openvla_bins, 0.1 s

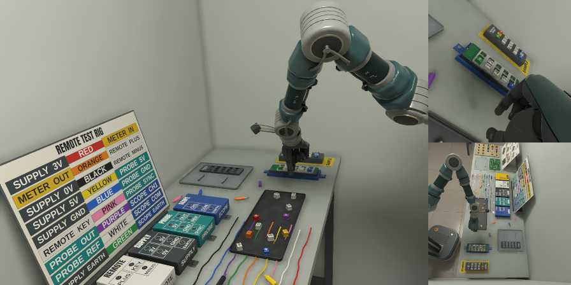R 259 89 1149, 12 94 31, 39 -33 86, 11, tips 15 29 125, 15 65 126, 6 44 74, -10 40 66, -21 39 59. Base. Camera 561, -10 -94 -32

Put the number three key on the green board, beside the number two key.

126 138 120 129 126 129 29 128 128 128 128 128 128 128 128 128 128 128 128 128 128 128 128 128 128
